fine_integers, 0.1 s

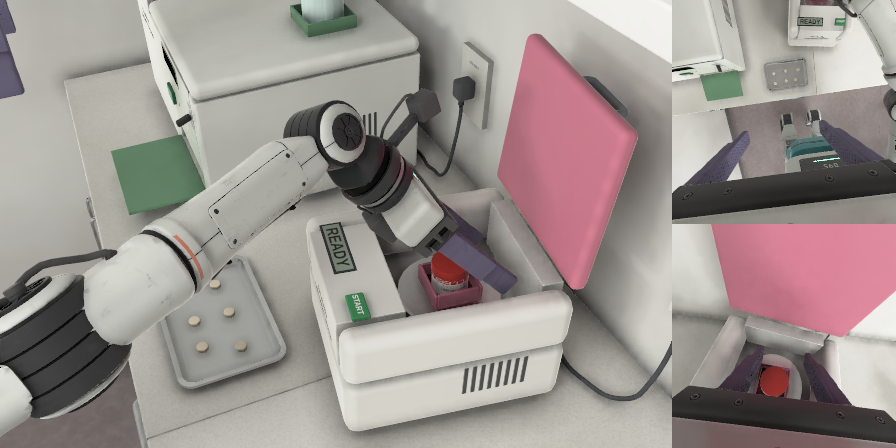R 781 -72 148, 67 -13 -73, -9 -99 9, 74. L 349 132 408, 0 0 -100, 0 -100 0, 128. Camera 416 -592 720, 26 72 -64, 93 -37 -4
78093,-7237,14809,28145,-814,10884,7384,34851,13189,40840,31410,6,6,12800

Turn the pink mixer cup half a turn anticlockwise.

78771,-7904,13297,27814,-2103,11257,7384,34852,13178,40842,31408,5,1,12800
